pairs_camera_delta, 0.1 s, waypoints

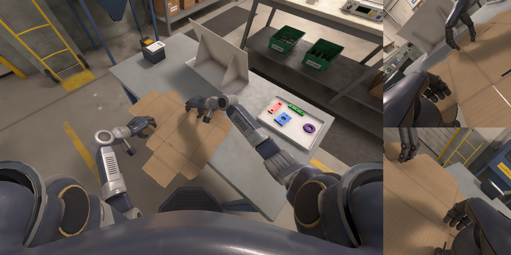R 9 -77 768, -17 38 91, -81 -57 9, 47, tips 15 16 124, 21 78 125, 4 78 125, -12 78 122, -27 80 109. L -209 16 722, 19 24 95, -57 82 -9, 47, tips 15 -16 124, 21 -77 125, 4 -78 125, -12 -79 122, -27 -80 109. Base. Head 0 60. Camera 1453, 0 -50 -87

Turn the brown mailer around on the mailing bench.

R: position x=+1 y=+4 z=+3 rotation rx=-0.3 ry=-0.3 rz=+0.3 grip=+4 thumb thumb_x=+0 thumb_y=-5 thumb_z=+1 index index_x=+0 index_y=+0 index_z=+0 middle middle_x=+0 middle_y=+1 middle_z=+0 ring ring_x=+0 ring_y=+0 ring_z=+0 little little_x=+0 little_y=+1 little_z=+0 | L: position x=-18 y=-52 z=+30 rotation rx=+0.6 ry=-0.9 rz=-1.9 grip=-1 thumb thumb_x=-2 thumb_y=+0 thumb_z=+1 index index_x=+0 index_y=-1 index_z=+0 middle middle_x=+0 middle_y=-1 middle_z=+0 ring ring_x=+0 ring_y=+0 ring_z=+0 little little_x=+0 little_y=-1 little_z=+0 | base forward=+0 left=+0 turn_left=+0.0 | head pan=-0.2 tilt=-0.1
